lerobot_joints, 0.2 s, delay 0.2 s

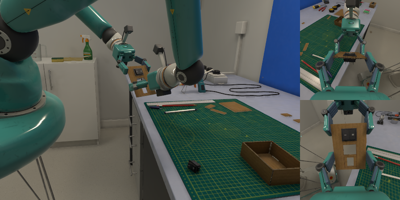R joints 43 37 113 55 64 -158, 432 -259 123, 34 87 -36, 93 -36 0, 80. L joints -24 62 83 59 56 53, 446 -223 173, -32 -84 -44, -94 35 0, 80. Torso joints 531. Camera -141 -675 299, 79 53 -30, 56 -83 2
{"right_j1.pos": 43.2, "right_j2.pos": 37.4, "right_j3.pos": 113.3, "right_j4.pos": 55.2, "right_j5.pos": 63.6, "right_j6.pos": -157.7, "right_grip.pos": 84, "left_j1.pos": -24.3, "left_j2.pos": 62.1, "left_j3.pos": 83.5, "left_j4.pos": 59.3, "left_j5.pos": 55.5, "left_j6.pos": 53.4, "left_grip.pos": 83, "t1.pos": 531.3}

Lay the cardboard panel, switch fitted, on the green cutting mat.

{"right_j1.pos": 43.3, "right_j2.pos": 37.2, "right_j3.pos": 113.4, "right_j4.pos": 55.1, "right_j5.pos": 63.6, "right_j6.pos": -157.6, "right_grip.pos": 80, "left_j1.pos": -24.3, "left_j2.pos": 62.2, "left_j3.pos": 83.0, "left_j4.pos": 58.9, "left_j5.pos": 56.0, "left_j6.pos": 53.7, "left_grip.pos": 100, "t1.pos": 531.3}
